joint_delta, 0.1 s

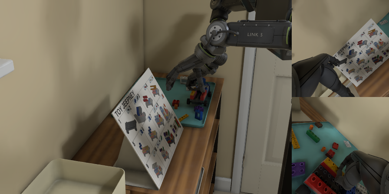R joints 56 76 -120 128 -8 -64 121, 312 -324 846, 1 0 -100, 93 -38 1, 0, tips 15 34 90, 16 45 91, 6 37 55, -8 35 49, -18 34 45. L joints 119 73 -121 121 78 -49 28, 483 258 1119, 0 0 -100, -91 42 0, 81, tips 13 10 103, 18 -89 104, 3 -90 105, -11 -90 102, -24 -88 86. Torso joints 830. Base. Camera 722 1302 1570, -10 -91 -41, -99 12 -1

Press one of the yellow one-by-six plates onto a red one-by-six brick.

R500500500500500500500501t500501499i501497498m500500500r500500500l500500500 L500500500500499500500500 B500500500
